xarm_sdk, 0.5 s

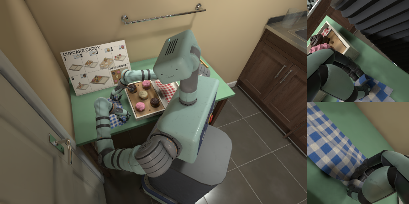R 528 -123 810, 0 1 -100, 68 73 1, 10, tips 14 31 101, 18 51 102, 4 56 103. L 393 1 817, 0 0 -100, 75 67 0, 16, tips 13 -28 103, 17 -55 104, 3 -58 105. Base. Camera -17 429 1717, 27 -56 -78, -89 -45 2
right.set_servo_cartesian([527.9, -123.2, 809.8, 179.5, -0.2, 137.1])
right.set_gripper_position(106)
right.move_thumb(14.0, 31.0, 101.0)
right.move_index(17.7, 51.3, 102.5)
right.move_middle(3.6, 55.9, 102.6)
left.set_servo_cartesian([392.9, 0.7, 817.4, -179.8, 0.2, 131.7])
left.set_gripper_position(169)
left.move_thumb(13.4, -27.6, 103.1)
left.move_index(17.5, -55.0, 104.3)
left.move_middle(3.4, -57.5, 104.6)
base.move(0.0, 0.0, 0.0)

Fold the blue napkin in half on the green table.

right.set_servo_cartesian([531.7, -118.7, 806.4, 179.0, -0.1, 137.6])
right.set_gripper_position(0)
right.move_thumb(14.5, 44.3, 97.9)
right.move_index(17.2, 42.4, 101.7)
right.move_middle(3.6, 49.6, 102.9)
left.set_servo_cartesian([393.2, 1.2, 817.6, -179.8, 0.2, 131.7])
left.set_gripper_position(0)
left.move_thumb(15.1, -45.1, 97.0)
left.move_index(16.8, -41.6, 100.7)
left.move_middle(3.4, -48.7, 102.3)
base.move(0.2, 0.1, 0.0)
